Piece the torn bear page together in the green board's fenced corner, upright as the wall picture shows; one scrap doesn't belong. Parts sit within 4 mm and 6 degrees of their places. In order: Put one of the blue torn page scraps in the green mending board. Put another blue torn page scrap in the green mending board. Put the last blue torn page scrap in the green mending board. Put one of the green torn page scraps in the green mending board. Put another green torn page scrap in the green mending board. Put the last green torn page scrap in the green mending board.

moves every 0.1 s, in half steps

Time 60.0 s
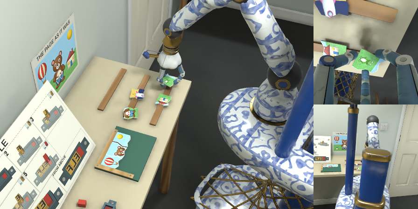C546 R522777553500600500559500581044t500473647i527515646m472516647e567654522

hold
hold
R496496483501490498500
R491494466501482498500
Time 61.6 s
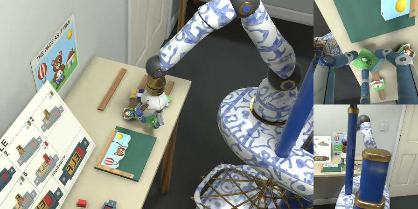C546 R506775494500600501453499588043t500473646i527514647m472514647e563655503

R473504395497444501500
R473506395497444501500
R474510396499442502500
R475512398499444502500i498498499m503499499
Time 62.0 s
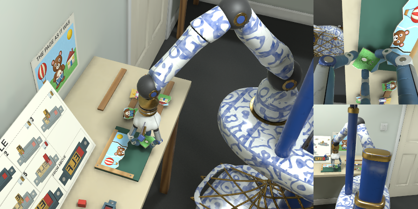C546 R500776472500600500421500562043t500473646i527514647m472514647e557660496

R480512413499454502500
R483510434499464502500
R487508454499474502500i498500500
R492506469499482502500
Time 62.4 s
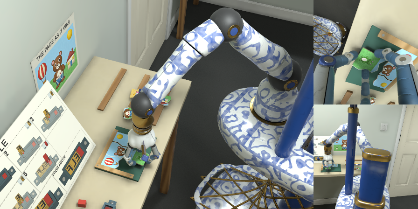C546 R496778458500600500407500538042t500473646i527513646m473515646e552666491

R496504483
hold
hold
hold
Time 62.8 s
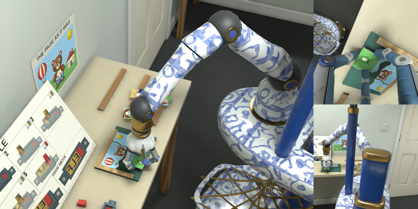C546 R496779455500600500406500534042t500473646i527514647m473515646e551667490

hold
R499504502500498500500
R498508503500494500500
R497514505500492500500m502499499
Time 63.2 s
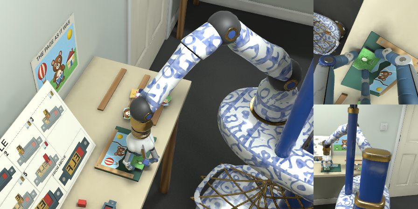C546 R495780456500600500405500531042t500473646i527514647m473515646e551668490

R498516506500494500500
R500516504500496500500
R499510502t500501500m501499500
R500504500i499500500m501500500
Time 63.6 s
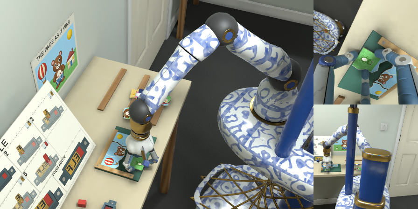C546 R495783457500600500404500529043t500473646i527514647m472515646e549669490

Rt500499500i501500500m499500500
Rt500498500i502501500m499501500
Rt500497500i502501500m498501500
Rt500497500i503502500m498501500
Rt500493500i505503500m495503500
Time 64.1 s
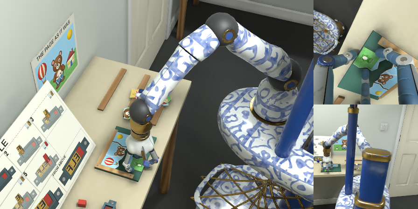C546 R495783456500600500404500529047t500471646i529515647m471516647e549669490

Rt500493500i503503500m497503500
Rm499502500
Rm500501500
R500498500i500501500
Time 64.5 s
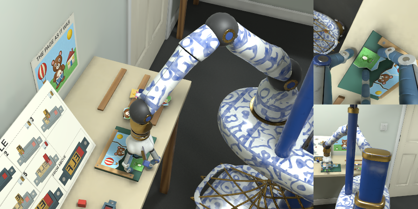C546 R495783456500600500404500529057t500464646i532518647m468518647e549669490

R502490501492504512500
R503482502483510522500t500502500i497499500m502499500
R508480505474514533500t500504500i495497500m504498500
R507486507471516538500t500504500
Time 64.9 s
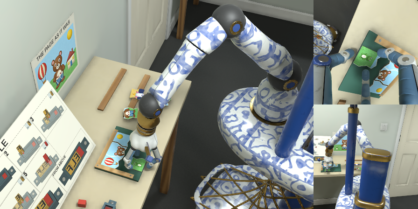C546 R495780457485598490407490535053t500465646i530517647m469518647e555663493

R509494508468516539500t500504500i496498500m504498500
R510500506469514537500t500502500i497498499m503498499
R506502506479508525500t500502500i497498499m503498499
Rt500501500i498499500m501499500
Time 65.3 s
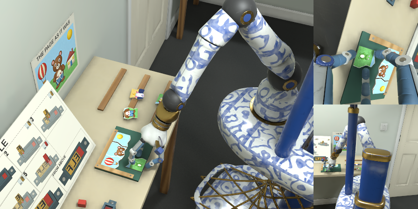C546 R496780457461588474415476547044t500469646i526515646m473515646e561657496

Rt500501500i497499500m502499500
Ri501501501m500500501
R500500500497500501500i501501500
R501504503492502509500
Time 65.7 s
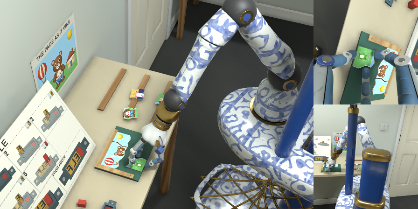C546 R496780457460588474415476547043t500470646i524514647m474515646e560657497

R501506506488502519500
R500506504490500515500
R496506502495500508500
R491504499
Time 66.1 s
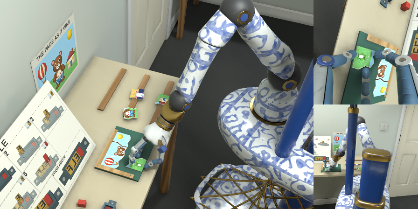C546 R496781458452582468418471550044t500470646i525515646m474515647e559658497

R487500494
R480498494
R475500494
R474502493
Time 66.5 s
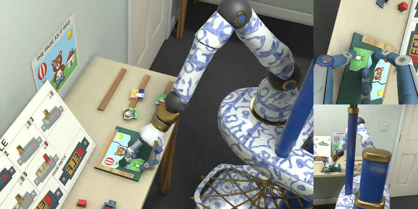C546 R492781457452581468418471550044t500470646i525515646m474515647e557660497

R472502492
R475502494
R477502495t500500501
R484500495
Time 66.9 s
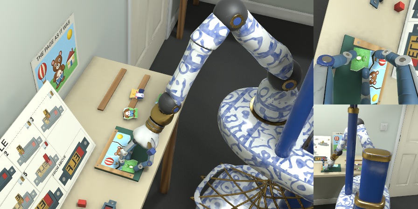C546 R487781455452582468418471550043t500471646i525515646m474515647e555662498

R489500495t500499501
Rm501500500
Rm502500500
Rm503501500
hold
R498500496t500499500
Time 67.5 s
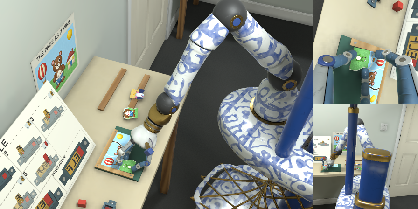C546 R486781455452582468418471550044t500471647i525515646m472514647e555662497

R502490501m504501500
R506476509502496501500t500496500i503501500m502503500
R512464522505490503500t500492500i508504500m494504500
R514458537512482508500t500488500i512507500m488506500
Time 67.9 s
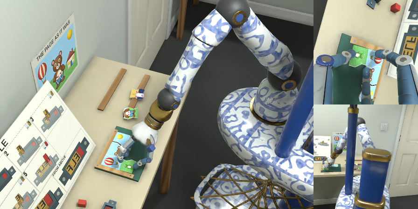C546 R486778456452582468418470548046t500468647i527515646m475516647e558659500

R512460560517470514500m489505500
R506468583524460515500
R501482603529452514500i502501500
R496496609534450510500
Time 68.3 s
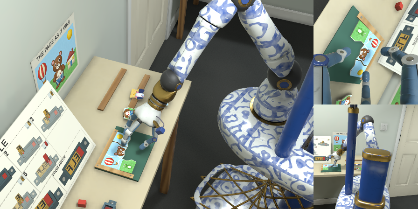C546 R489770473452582469412456518069t500457647i537522646m463522647e563655516

R495500601536452499500
R492496590536458488500e502544620
R491496584536460481500
R492500583537460476500
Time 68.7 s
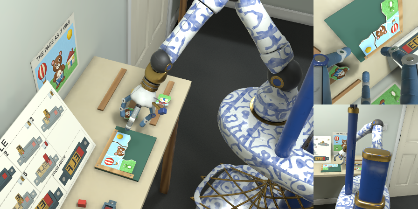C546 R488770490464590476410459482070t500457647i537521647m463522647e564663539

R495506578533458474500
R498510573531460475500
R499516568526462474500
R498522558523466475500
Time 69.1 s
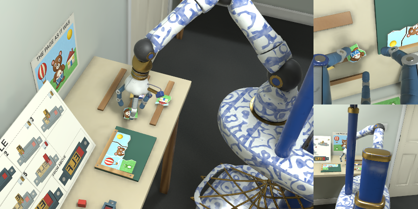C546 R488772509488599492417485446070t500457647i537521647m463522647e559671546

R498524544517476480500
R501520529512486484500
R502512516
hold
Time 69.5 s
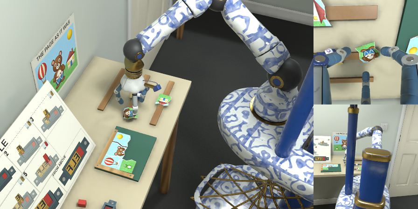C546 R488776516500600499424499435070t500457647i537521647m463522647e555677546

hold
hold
R498506499
R498514499501500498500
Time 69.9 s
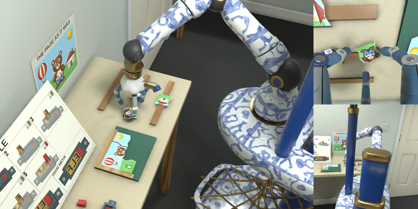C546 R488777516500600500424500435070t500457647i537521647m463522647e554677545

R497526501
R497534501
R497532501
R500524500
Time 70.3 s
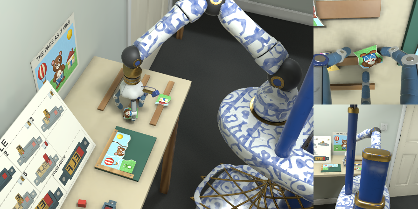C546 R487783517501600500424501435070t500457647i537521647m463522647e552680545

R502514501
R500508500
R500504500
hold
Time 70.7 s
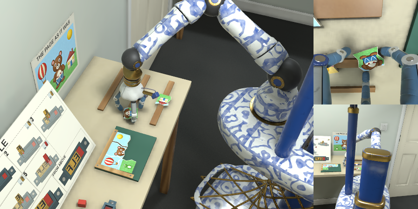C546 R487785517501600500424501435070t500457647i537521647m463522647e551681545

hold
Rt500503500i498499500m502498500
Rt500505500i496498500m504497500
Rt500505500i496498500m504497500
Rt500506500i496498500m505497500
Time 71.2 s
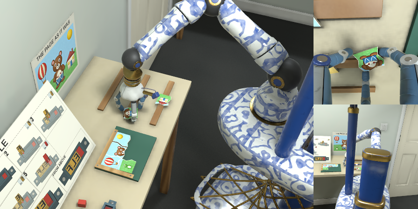C546 R487785517501600500424501435061t500462647i534520647m466519647e551681545

Rt500506500i496497500m505497500
Rt500506500i496497500m505497500
Rt500502499i497498499m503498499
Rt500502499
hold
R500494500
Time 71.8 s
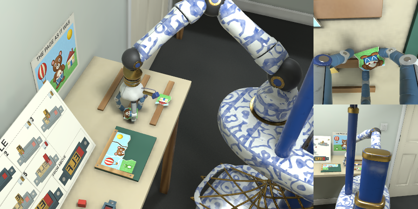C546 R487785517501600500424501435057t500464647i533519646m468518647e551681545

R500488500
R500480500
R500474500
R500470500e508492503
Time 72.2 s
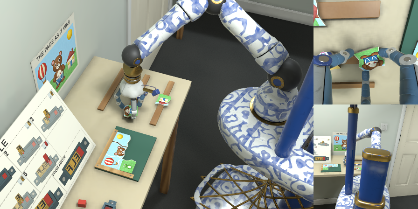C546 R487780516500600500424500435057t500464647i533519646m468518647e552679545

R500472500
R500482500
hold
hold
hold
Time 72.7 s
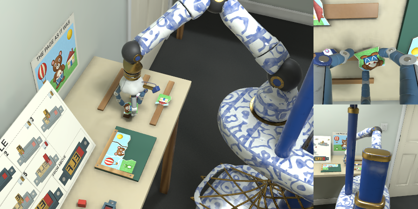C546 R487777516501600500424501435057t500464647i533519646m468518647e554678545

R505496482500502500500
R507494459500508500500
R511492438500512500500
R514492426500514500500
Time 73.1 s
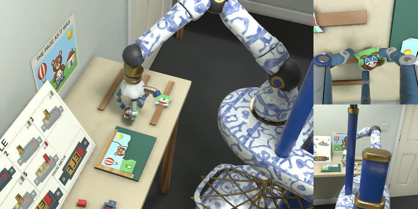C546 R489776509500600500421501439057t500464647i533519646m468518647e553676541

R517494411500516500500
R516498401499520502500
R518504395497520501500e480496449
R518506398498520499500e479500448
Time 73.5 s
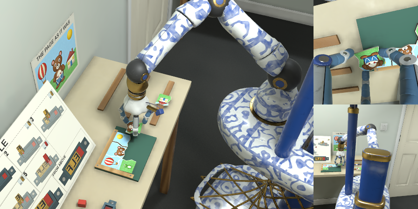C546 R492776489500600500413500450057t500464647i533519646m468518647e549673531

R517508414498518499500e481502452
R513508432498514499500e485504460
R510508452498508499500e490506472
R507508467500506500500e491504480
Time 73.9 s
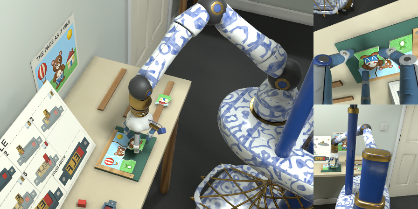C546 R494778475500600500409500459057t500464647i533519646m468518647e546674522

R504504483
hold
hold
R500506500
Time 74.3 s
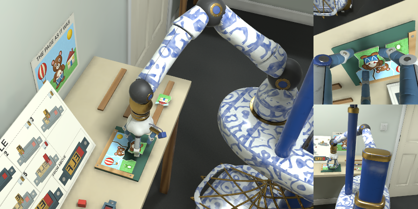C546 R495778472500600500408500461057t500464647i533519646m468518647e545674520

R501514498
R501518498
R500518500
R500514500
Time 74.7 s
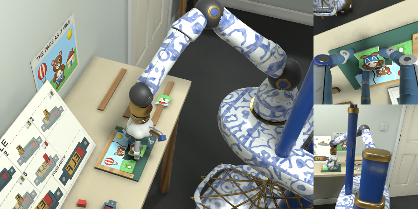C546 R495782472500600500408500461057t500464647i533519646m468518647e544676520

R500510500i498499500m502499500
Rt500501500i499500500m501500500
Rt500499500i501500500m499500500
Rt500498500i501500500m499500500
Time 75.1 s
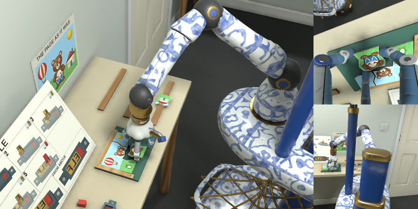C546 R495783472500600500408500461059t500463647i534520647m467519647e544677520

Rt500498500i502501500m498501500
Rt500497500i502501500m498501500
Rt500496500i503502500m497502500
Ri501501500
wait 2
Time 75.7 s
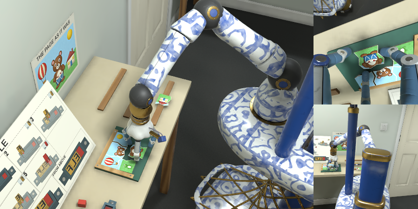C546 R495783472500600500408500461066t500459647i536521647m464520647e544677520

R500498500500498500500
R500492500500484504500
R502484501498468511500t500503500i498499500m503499500
R503482499496454517500t500506500i496497500m505498500
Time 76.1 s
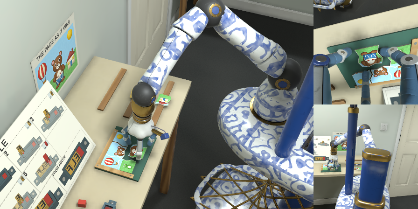C546 R495781472495600499415496447064t500460647i535521647m465520647e545675521

R503486499497446519500m505497500
R506492499500442519500t500506500i496497500m505497500e518486524
R506494499501442520500t500505500i496498500m504497500e516488522
R507496497503444521500i496498500
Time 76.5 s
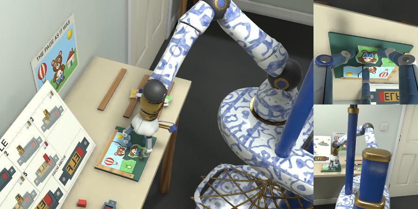C546 R496780472483598494445485417051t500467647i530517647m471517647e549672525

R506498499505444522500t500503499i497498499m504498499
R506502499507444523500t500501500i498499500m501500500
R504506500507448523500
R503504499505468515500t500499500
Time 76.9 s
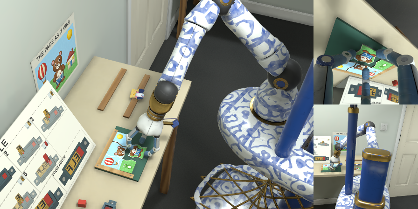C546 R496780471472595490479484404047t500469647i528516646m473516647e552668527

hold
R500498500500498500500
hold
hold
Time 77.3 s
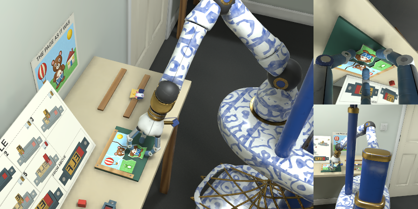C546 R496780471470595489485484402048t500468647i528516646m472516647e553668527

R499506502497502512500e506490490
R502510501493500522500
R504508498494500517500
R502506497497500508500
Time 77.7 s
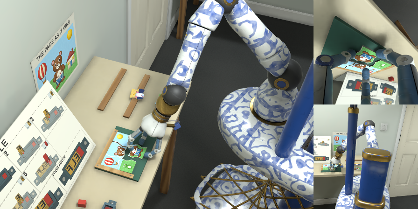C546 R496781471460591486487479403048t500468647i528516646m472516647e554665524

R493504496
R488502492
R483500489
R480500487
